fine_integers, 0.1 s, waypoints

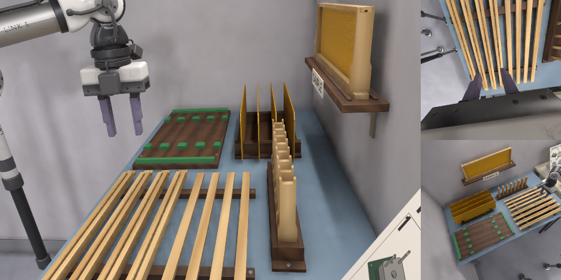R 659 -200 244, 1 -1 -100, 100 -1 1, 41. Base. Camera 868 -827 458, -7 93 -36, 100 5 -7
65852,-19968,24354,22235,22045,50,4128,0,0,0

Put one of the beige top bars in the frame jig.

65846,-20025,24328,22292,21988,58,4128,4540,3982,-570
